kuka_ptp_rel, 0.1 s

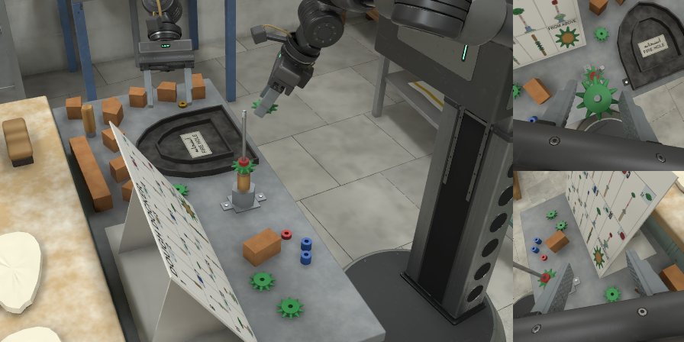R joints 93 53 -96 96 -39 19 -104, 623 -227 247, 32 70 -64, 91 -41 0, 66. L joints 116 -1 -103 108 -59 -5 -22, 482 -94 269, 34 -32 -88, -69 -73 0, 52. Torso joints 745. Base. Camera 1104 833 985, -43 -65 -62, -84 54 2

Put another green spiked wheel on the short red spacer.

L: PTP_REL {A1 -0.11, A2 -0.20, A3 -0.07, A4 -0.56, A5 0.07, A6 0.11, A7 -0.33}
L: GRIP(41.8)
